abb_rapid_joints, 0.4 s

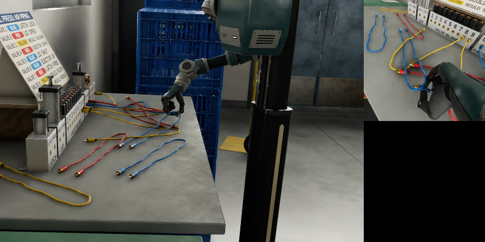R joints -62 19 37 118 90 -53 -43, 151 -311 26, -4 41 -91, 99 11 1, 1, tips 17 34 106, 19 56 108, 7 45 63, -10 43 56, -22 41 51. Torso joints 761. Base. Camera 759 1225 492, -37 -89 -28, -93 37 5
MoveAbsJ [-61.9,19.3,37.3,117.7,90.0,-53.4,-42.9], vmax, fine, tool0;
g_MoveTo 1.4;
Set_thumb [17.0,34.3,106.3];
Set_index [18.9,56.3,107.9];
Set_middle [6.6,45.1,62.5];
Set_ring [-10.1,43.1,56.1];
Set_little [-21.8,41.5,51.0];
Set_torso [761.2];
Set_base [0.0,0.0,0.0];

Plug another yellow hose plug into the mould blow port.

MoveAbsJ [-54.9,16.7,37.5,111.7,87.2,-64.4,-53.3], vmax, fine, tool0;
g_MoveTo 0.4;
Set_thumb [21.2,59.5,90.3];
Set_index [24.5,33.2,91.0];
Set_middle [6.6,44.5,62.8];
Set_ring [-10.1,43.1,55.1];
Set_little [-21.8,42.5,50.0];
